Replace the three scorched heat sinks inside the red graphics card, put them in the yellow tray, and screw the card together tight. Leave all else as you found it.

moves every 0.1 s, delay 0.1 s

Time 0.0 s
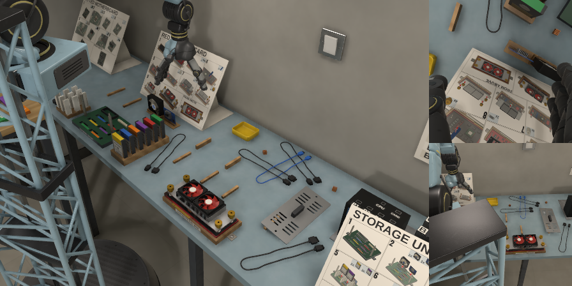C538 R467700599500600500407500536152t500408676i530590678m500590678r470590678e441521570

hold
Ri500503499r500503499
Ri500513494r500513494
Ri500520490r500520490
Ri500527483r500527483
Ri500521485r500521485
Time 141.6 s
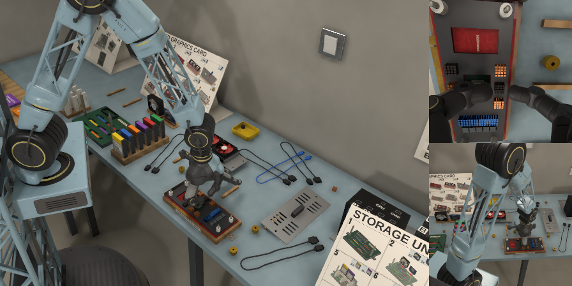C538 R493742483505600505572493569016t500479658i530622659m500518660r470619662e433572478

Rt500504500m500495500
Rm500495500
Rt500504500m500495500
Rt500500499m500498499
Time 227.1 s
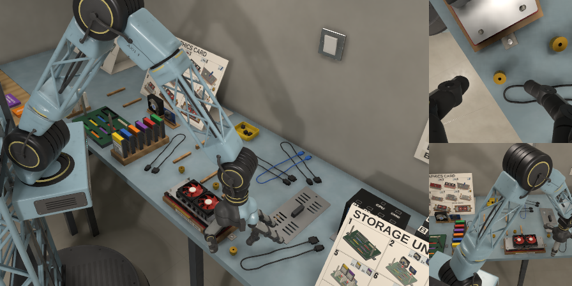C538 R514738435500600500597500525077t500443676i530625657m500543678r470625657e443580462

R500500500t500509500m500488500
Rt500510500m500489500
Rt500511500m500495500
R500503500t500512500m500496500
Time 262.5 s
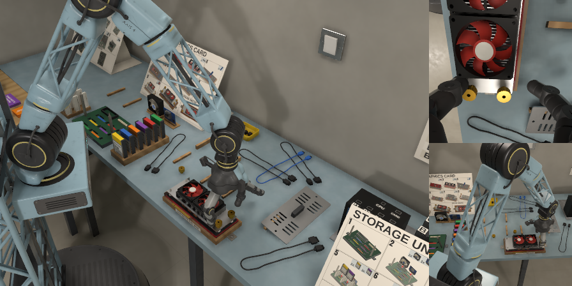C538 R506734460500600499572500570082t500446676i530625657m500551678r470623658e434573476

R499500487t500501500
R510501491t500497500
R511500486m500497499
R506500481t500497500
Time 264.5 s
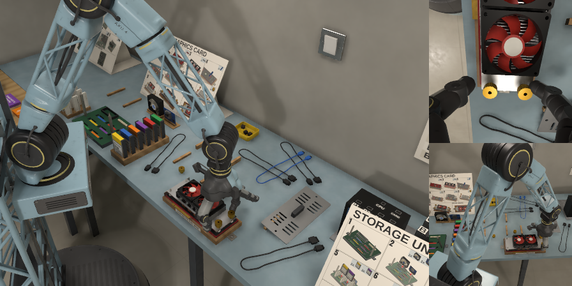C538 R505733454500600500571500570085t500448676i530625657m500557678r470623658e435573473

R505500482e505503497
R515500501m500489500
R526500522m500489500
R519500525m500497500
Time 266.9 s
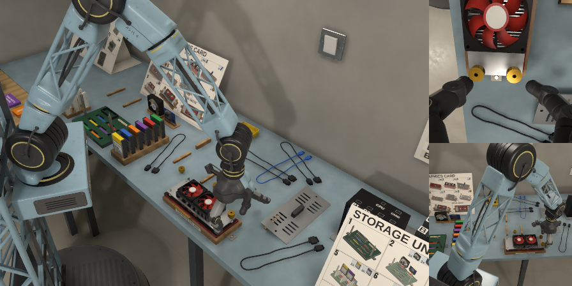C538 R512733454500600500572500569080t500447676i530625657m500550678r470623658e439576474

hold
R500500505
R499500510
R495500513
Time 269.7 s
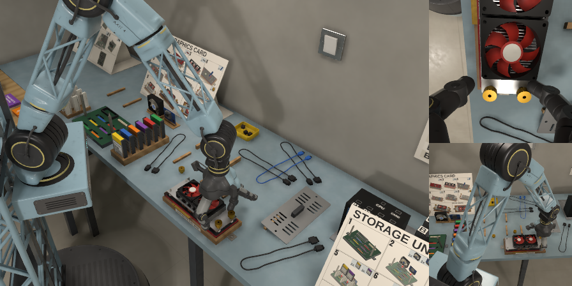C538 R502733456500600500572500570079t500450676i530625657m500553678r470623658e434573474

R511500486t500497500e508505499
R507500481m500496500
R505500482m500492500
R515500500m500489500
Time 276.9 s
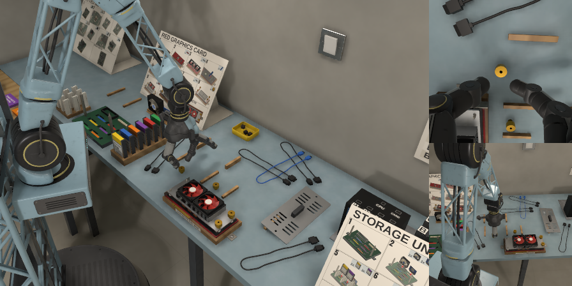C538 R471736523500600499572501569031t500471676i530622660m500525678r470624657e417567502

Ri500503497
R500500500i500505496
hold
R500501500i500502498
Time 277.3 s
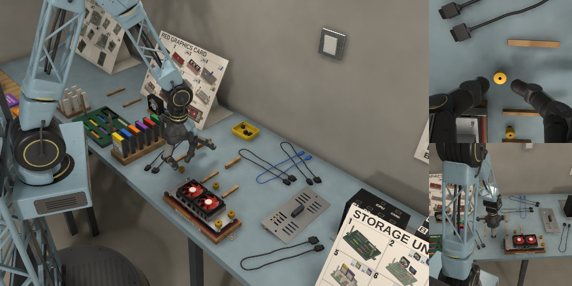C538 R470737524500600499572500569031t500471676i530623658m500526678r470625657e418567502

R500507500501500500500
R500513500
R500516500
R500514500t500503500m500498500
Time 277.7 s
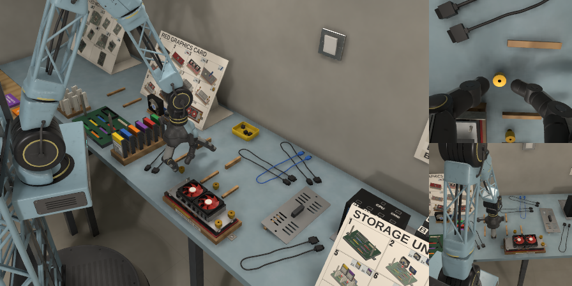C538 R470740524500600500572500569031t500471676i530624657m500526678r470625657e420568503

R499509500t500506500m500495500
hold
Rt500506500m500495500
Rt500505500m500495500
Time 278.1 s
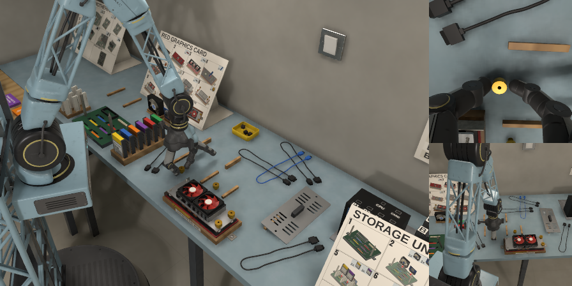C538 R470744524500600500572500569022t500476676i530624657m500521678r470625657e424570504

Rt500504499i500499501m500496499r500499501
Rt500506498i500494505m500492497r500494505
Rt500508496i500493506m500488495r500493506
R500499499t500507497i500492506r500492506
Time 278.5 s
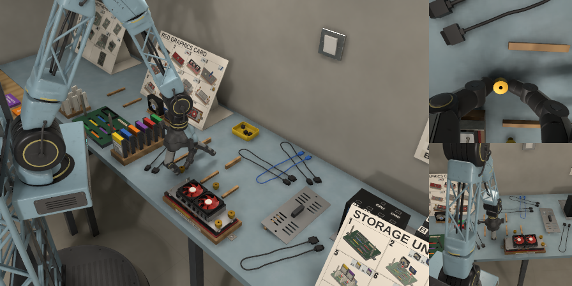C538 R470744524500600500572500569017t500479676i530621660m500519678r470621659e424570504

R500493499t500508497i500492506m500488496r500492506
R500486498500499500500i500492506r500492506
R498479491500493500500i500492505r500492505
R496477481500486500500i500492505r500492505
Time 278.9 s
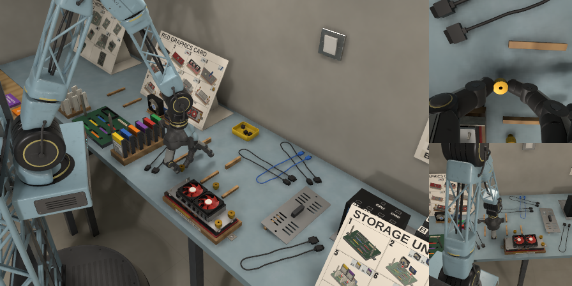C538 R470740523500600500571500571016t500479676i530611667m500519678r470612667e419567501

R495479469500478500500i500492505r500492505
R493484460500471500500i500492505r500492505
R493486457500469500500i500493504r500492504
R492487457499469500500r500493504
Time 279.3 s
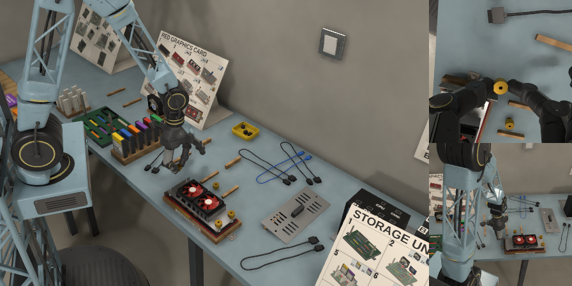C538 R468733512500600501547499588016t500479676i530603673m500519678r470603672e412563492

R492488460499471501500r500494503
R493489464499474501500
R496491472499480500500
R497494480499486500500
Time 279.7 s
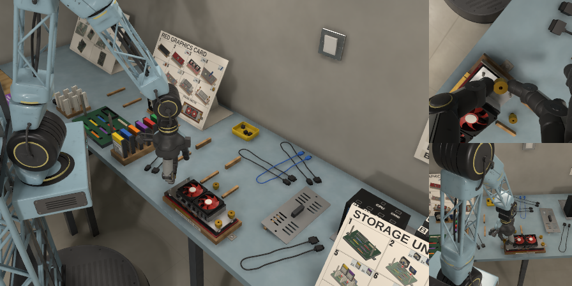C538 R465727494500600501506499600016t500479676i530599675m500519678r470596676e403560483

R498497489499493500500i500498500
hold
Ri500498501
hold
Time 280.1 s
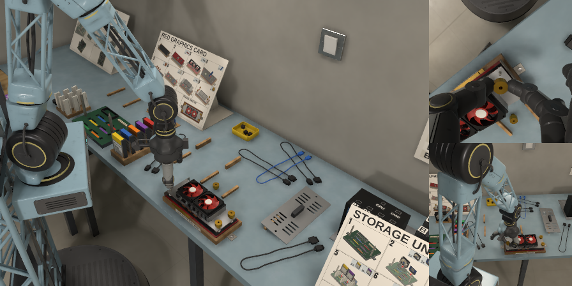C538 R464726489500600501493499600016t500479676i530596675m500519678r470595676e400560481

hold
R500501500
R500503500
R500505500
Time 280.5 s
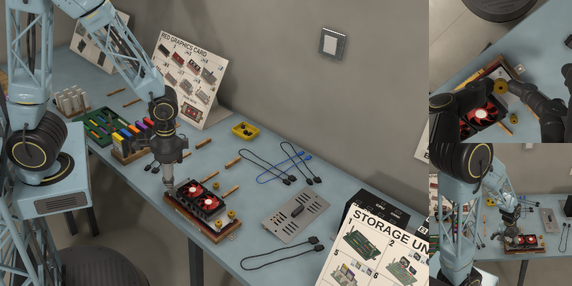C538 R464726489500600500493500600016t500479676i530596676m500519678r470595676e401560481

R500505500
R499505500500499500500
R499505500
R500505500
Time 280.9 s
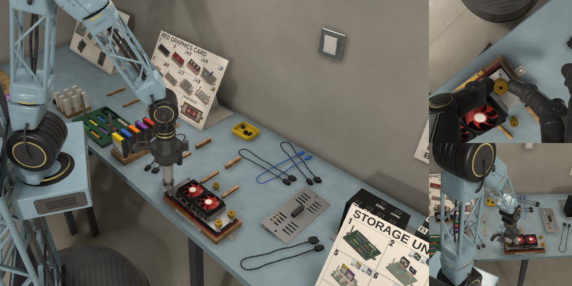C538 R464729489500600500492500600016t500479676i530596676m500519678r470595676e404560481

R501505500
R500505500
R500505500
R500505500
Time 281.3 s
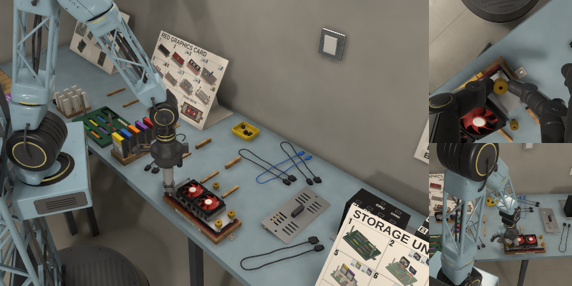C538 R464731489500600500492500600016t500479676i530596676m500519678r470595676e406561481

R500505500
R500505500
R500504500
R500503500
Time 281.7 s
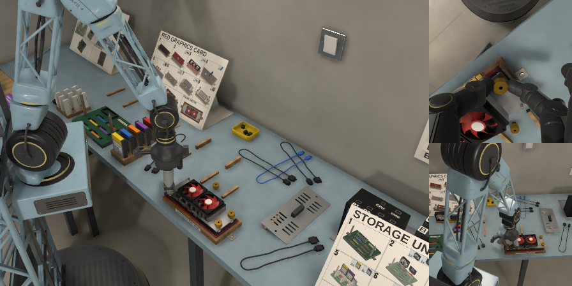C538 R464733489500600500492500600016t500479676i530596676m500518678r470595676e409562481

hold
hold
R500501500500520500500
R500501500500540500500
R500501500500547500500
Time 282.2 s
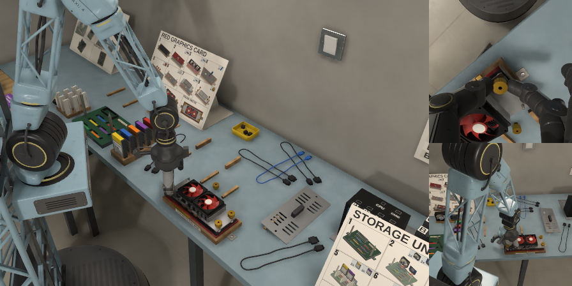C538 R464733489500600500503500600016t500479676i530596676m500518677r470595676e409562482

R500501500500547500500
R500501500501547500500
R500500500501546500500
R500499500500531500500
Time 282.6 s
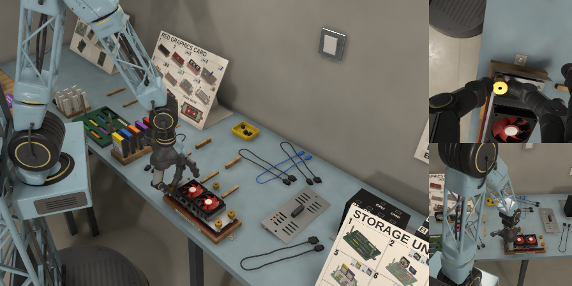C538 R464733489500600501572499569016t500479676i530596676m500518677r470595676e409562485

R500497501500513500500
R500496500500502500500
hold
R500498500
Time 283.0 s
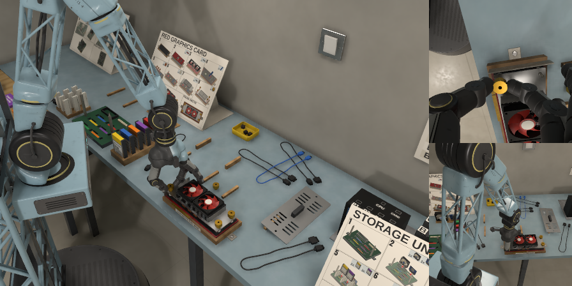C538 R464733489500600501585499553016t500479676i530596676m500518678r470595676e408562486

hold
Rt500507498i500499500m500490497
Rt500503499m500496498
R500498500t500499500i500501500m500500499
R500498500i500501500m500501500
R500498500t500499500
R500492500m500501500
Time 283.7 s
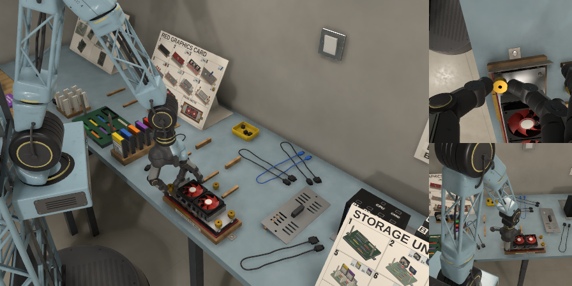C538 R464732489500600501584499554019t500477676i530596676m500520678r470595676e407562486

R501484501
R510482510500505500500t500496500m500504500
R521486522500510501500t500494500i500513493m500506500r500513493
R533493533500514501500i500517490r500517491
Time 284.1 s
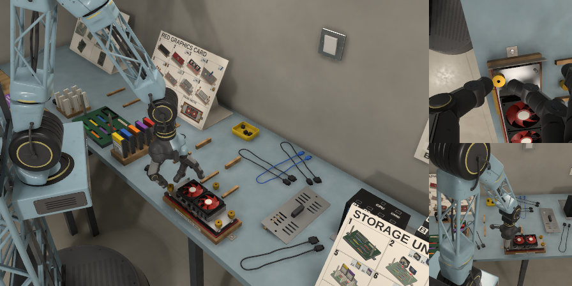C538 R467726492501600501587499549023t500475676i530596676m500522678r470595676e403560486

R539500536500517500500i500516490r500520488
R544509530500519500500i500514490r500515489
R548516519500518500500i500512490r500511491e544518524
R547521505501516500500i500509492r500508493e544520520
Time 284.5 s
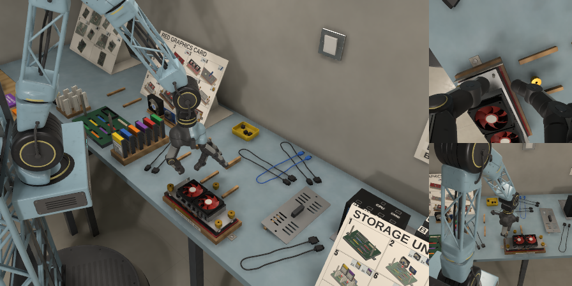C538 R484727505499600500597501526031t500471676i530617663m500526678r470618663e418566496

R541523495501513499500e541520512
R530519491501509499500i500503498
R520513492500506499500
R510507495r500501499
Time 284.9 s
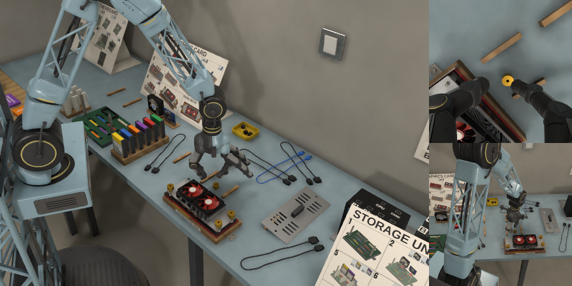C538 R498735504499600500599501510032t500471676i530624657m500526678r470624658e430572499

R504503498
hold
hold
R499507499500500499500
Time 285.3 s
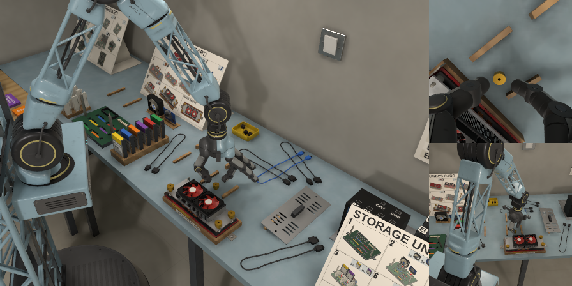C538 R501737503500600500600500508032t500471676i530624657m500526678r470624657e433574500

R498513498
R499516498
R500515499t500503500m500498500
R500509500t500506500m500495500
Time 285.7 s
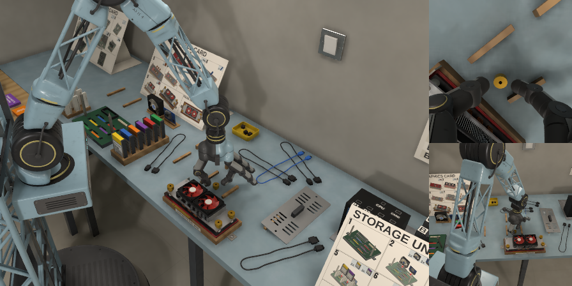C538 R501742502500600500600500508032t500471676i530624657m500526678r470624657e436576500

hold
Rt500506500m500495500
Rt500505500m500495500
Rt500502499m500498499
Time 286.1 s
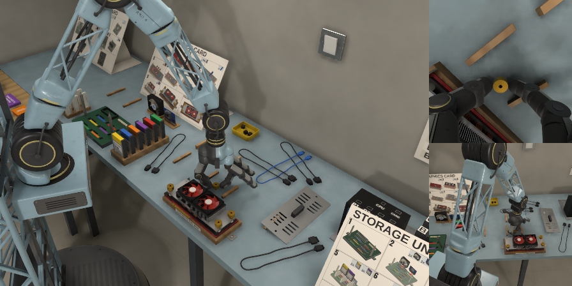C538 R501744502500600500600500508021t500477676i530624657m500521678r470624657e438577500

Rt500504498i500498501m500494498r500497503
Rt500507497i500494505m500490496r500493506
R500499500t500507497i500493506m500489496r500493506
R500493500t500507498i500492506m500489496r500492506
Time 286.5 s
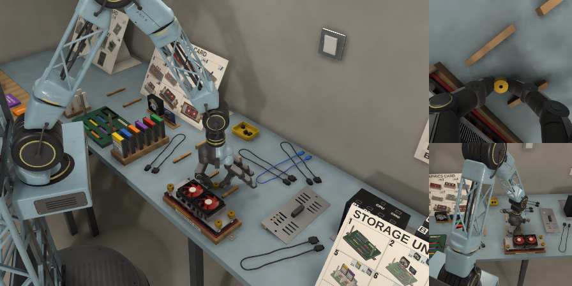C538 R501744502500600500600500508016t500479675i530621660m500519677r470620661e438577500

R498487501500498500500i500492506r500492506
R490483506500488500500i500492506r500492506
R481481512500477500500i500492505r500492505
R473481516500468500500i500492505r500492505
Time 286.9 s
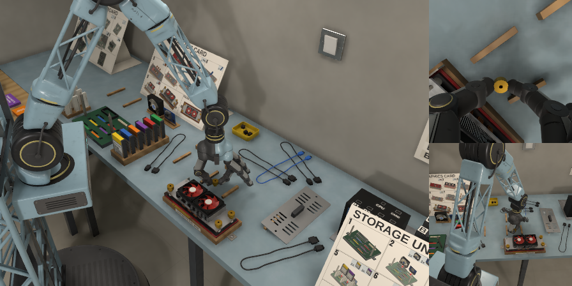C538 R498739504500600500598500519016t500480675i530611668m500519677r470611668e431572498

R469482516500463500500i500493504r500492505
R467483508500461500500i500493504r500492505
R468483498500461501500i500494503r500493504
R473485486500465501500
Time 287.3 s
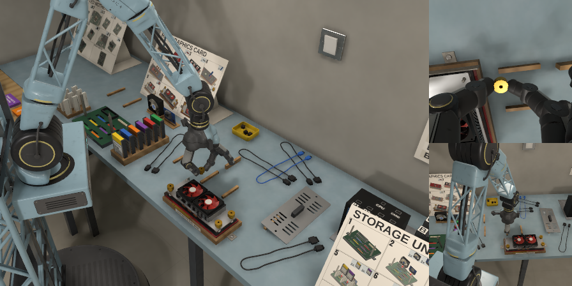C538 R487732509501600501578499562016t500480675i530603673m500519677r470602673e421567494

R479488479500471501500i500496502
R485491481500480501500
R491494486500488500500i500496501r500499500
R496498493499494500500
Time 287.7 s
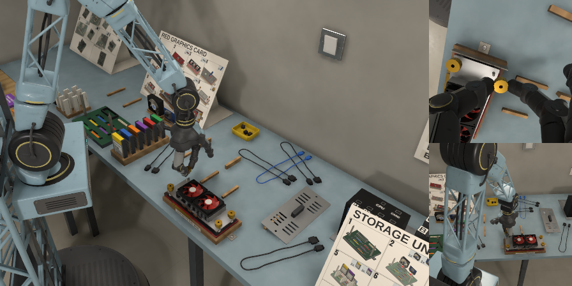C538 R477726502500600501545499589016t500480675i530598675m500519677r470598675e411563487

R499499497r500498500
Rr500497501
hold
hold
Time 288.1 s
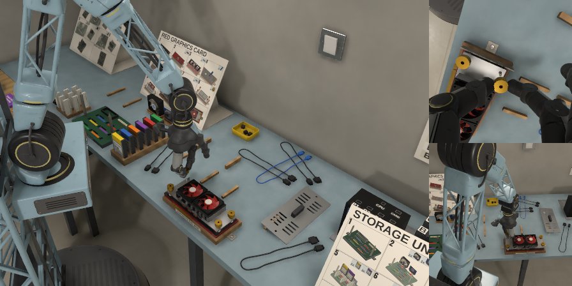C538 R476726501500600500540500592016t500480675i530595676m500519677r470595676e409562486

R501502500
R501504500
R500505500
R500505499
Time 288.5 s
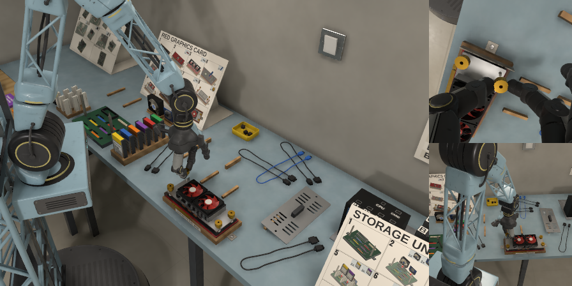C538 R476727501500600500540500592016t500480675i530595676m500519677r470594676e411563486

R500505499
R500505500
R500505500
R500505500
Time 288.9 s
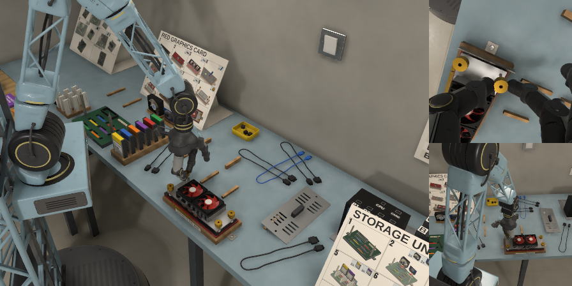C538 R476729500500600500540500592016t500480675i530595676m500519677r470594676e412563486

R501505500
R500505500
R500505500
R500505500
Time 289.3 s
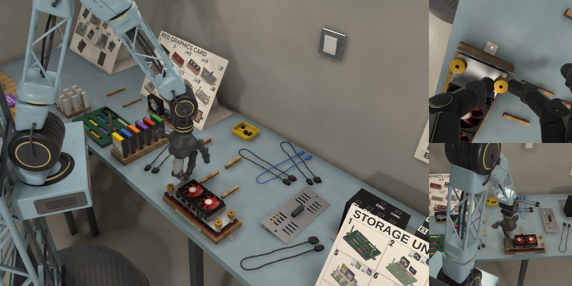C538 R476731500500600500540500592016t500480675i530595676m500519677r470594676e415564487

R500505500
R500504500
R500503500
R500501500
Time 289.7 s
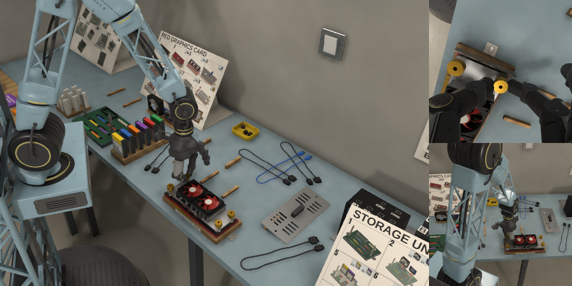C538 R476733500500600500540500592016t500480676i530595676m500518677r470594676e417565487

R500500500
hold
R500500500
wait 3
R500501499501519500500
R500501499501537500500
R500501499500545500500
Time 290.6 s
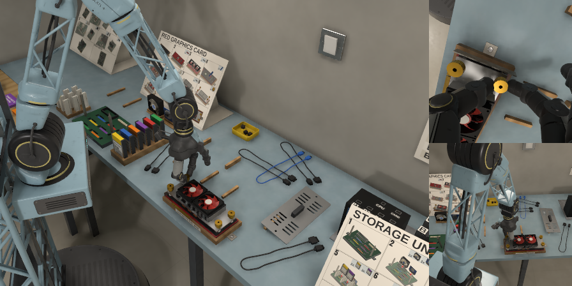C538 R476733500500600501556499583015t500480676i530595676m500519677r470594676e416565488

R500501499500546500500
R499501499500545500500
R499501499500545500500
R499501500500545500500
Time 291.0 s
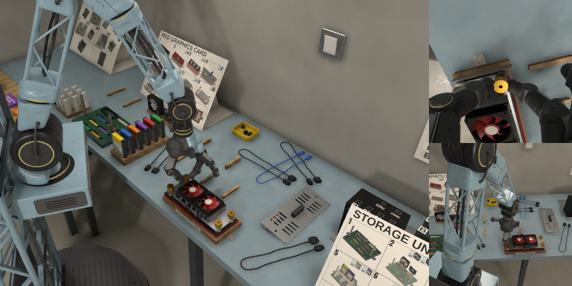C538 R476733500501600500595499530015t500480676i530595676m500519677r470594676e415565493

R499500499500542500500
R499498499500527500500
R500497499
R500497499
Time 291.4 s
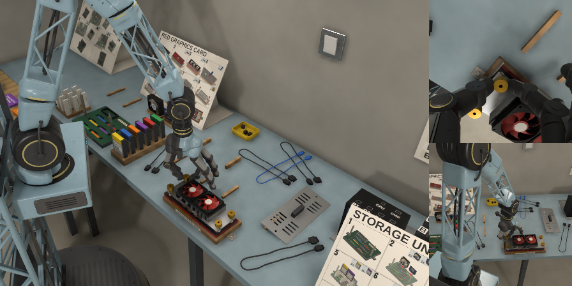C538 R476733500501600500598499481016t500480676i530595676m500519677r470594676e414565496

hold
R500498500500500500500
hold
Rt500506498m500492498
Rt500502499m500497499
R500497500t500499500m500501500
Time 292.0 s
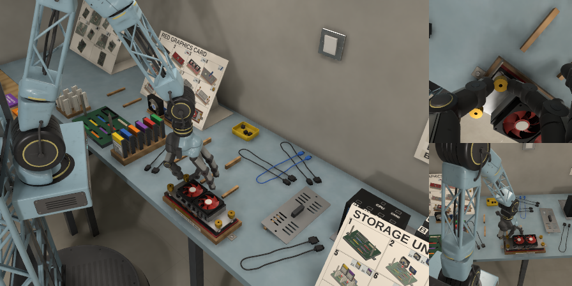C538 R476732500501600500598499481016t500479676i530595676m500519678r470594676e414565496

hold
R500497500t500499500
R499493499500499500500t500499500m500501500
R499487499500498500500t500499500i500502499r500502499
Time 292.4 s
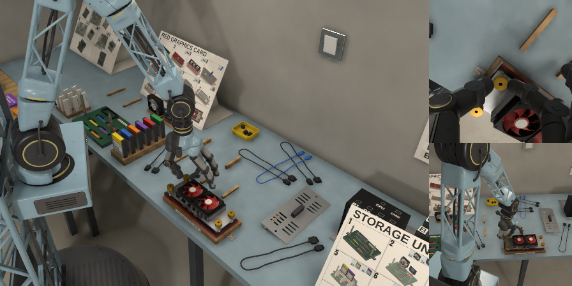C538 R476731500501600500598499482019t500478676i530595676m500520678r470594676e412564495

R499487498500494500500t500495500i500507497m500505500r500507497
R499492497500489501500t500492500i500518490m500508500r500518490
R499497497500487501500t500489500i500520488m500511500r500520488
R499498496500487500500t500488500i500519488m500512500r500518488
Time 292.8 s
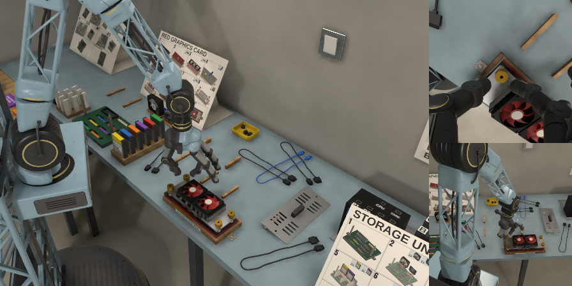C538 R475727499500600500600500495034t500471676i530610667m500528678r470610668e409562493

R498499496500487500500t500488500i500513491m500512500r500513490
R498500496500487500500t500488500i500507494m500512500r500508493
R499500496500487500500t500488500i500503497m500512500r500505496
R498499496500487500500t500488500i500502498m500512500
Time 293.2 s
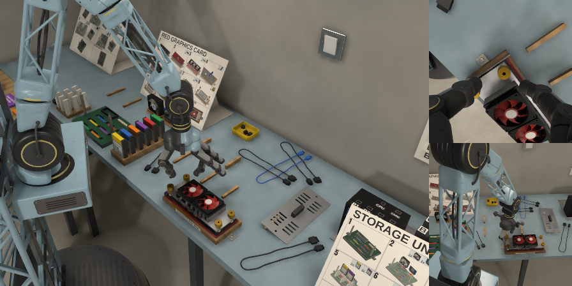C538 R475727497501600500599499514062t500457676i530621661m500543678r470623658e408562491

R498499496500487500500t500488500i500505496m500512500r500501499
R498500496500488500500t500488500m500511500
R499500496500488501500t500489500i500503497m500509500
R499499496500487501500m500505500
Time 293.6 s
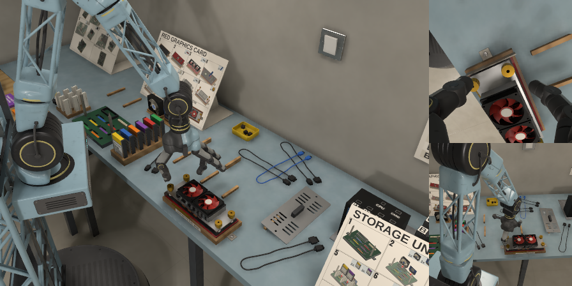C538 R474726496500600501594500533090t500443676i530625657m500556678r470624657e408562489

R499499496500487500500
R498500496500487500500
R498500496500487500500
R499499496500487500500
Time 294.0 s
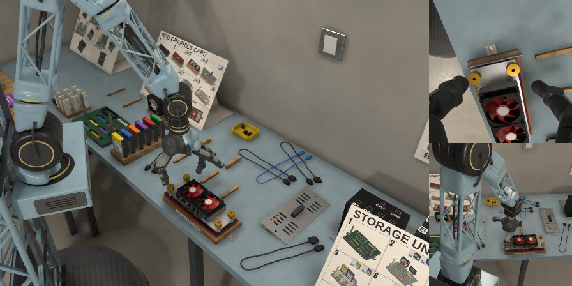C538 R474726494500600501587500549095t500440676i530625657m500558678r470624657e407562488

R498499496500488500500
R498501496500488500500
R499507497499488500500
R499513497499490500500
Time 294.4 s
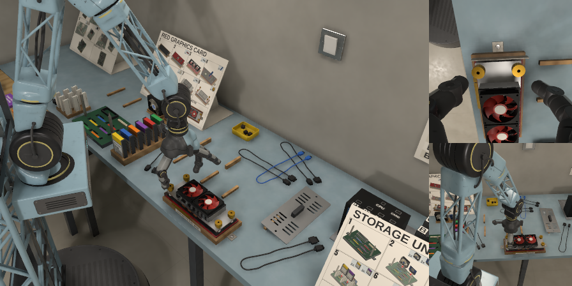C538 R473726492500600501577500564095t500439676i530625657m500558678r470624657e407562487

R500517498500494500500
R501516499
R504510502
R507503504
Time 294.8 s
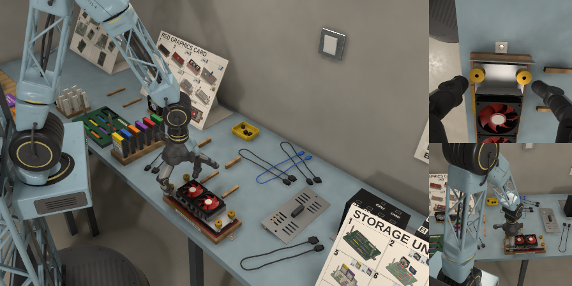C538 R473733492500600500571500570095t500439676i530625657m500558678r470624657e415564488

R505500503
R502500501
hold
hold
R499500505
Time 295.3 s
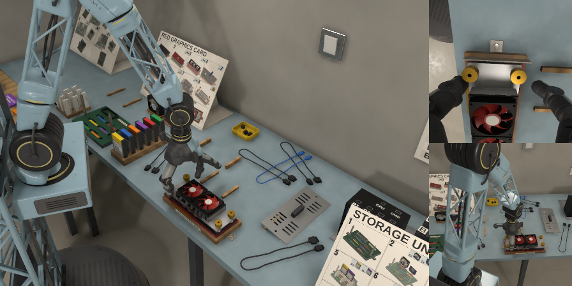C538 R475733493500600500572500570095t500439676i530625657m500558678r470624657e416564488

R498500511
R494500515
R491500518t500503500
R494499522t500508500
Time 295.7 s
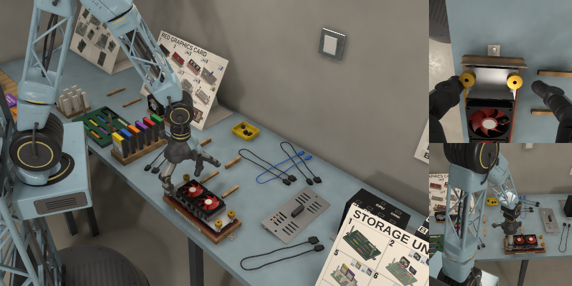C538 R474733496500600500571500570102t500433676i530625657m500558678r470624657e415564489

R497499521t500511500
R486500499t500514501
R473500475t500514501
R480499473t500507500
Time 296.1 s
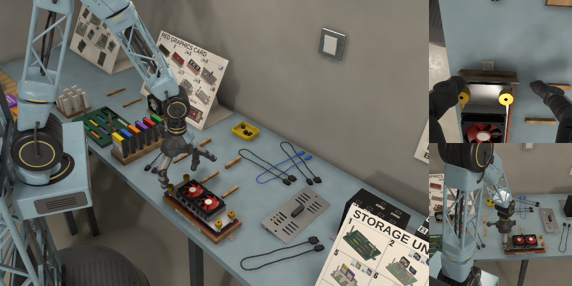C538 R468734499500600500572500570095t500440676i530625657m500558678r470624657e410563489

R499499486t500499500
R512501492t500496500
R513500487m500497500
R507500482
